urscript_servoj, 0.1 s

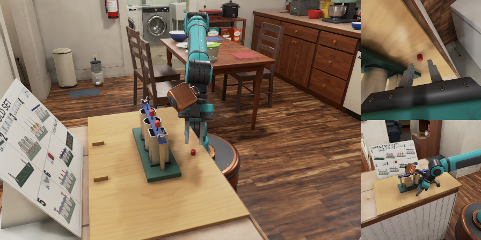R joints 3 -2 104 -4 47 8, 749 -49 57, 50 -8 -86, 16 99 0, 35. Base. Camera 1549 -106 537, -89 1 -45, 2 100 -1
servoj([0.0534, -0.0286, 1.8094, -0.0767, 0.8271, 0.1441])
rq_move(174)
set_base([0.000, 0.000, 0.0000])

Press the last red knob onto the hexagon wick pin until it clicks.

servoj([0.0552, -0.0210, 1.8206, -0.0769, 0.8082, 0.1438])
